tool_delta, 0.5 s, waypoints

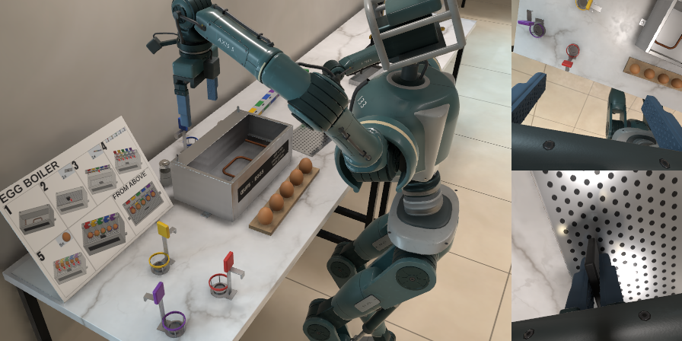R 251 977 1616, 0 100 0, -80 0 60, 8. L -121 549 986, 0 100 0, 38 0 92, 110. Base. Camera 1005, 0 59 81, 100 1 0

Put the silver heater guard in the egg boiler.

R551506356500500499492 B500500500
